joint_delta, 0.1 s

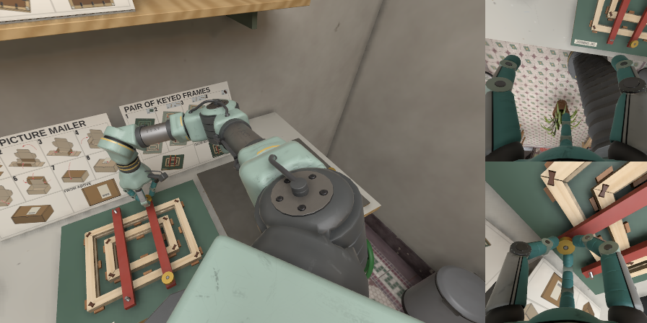R joints 68 48 -82 79 -131 93 105, 541 -357 71, 0 0 -100, 21 98 0, 25, tips 0 -21 146, 19 9 146, -15 13 146. L joints 109 27 -94 108 -108 109 -45, 444 85 345, 0 0 -100, 0 -100 0, 142, tips 0 82 147, 71 -41 147, -71 -41 147. Torso joints 506. Base. Head -65 44. Camera 62 -76 685, 29 -65 -70, -91 -42 0

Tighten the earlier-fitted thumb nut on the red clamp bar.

R500500500500501500501504t500498500i502502500m497501500 L500500500499500500499500 B500500500
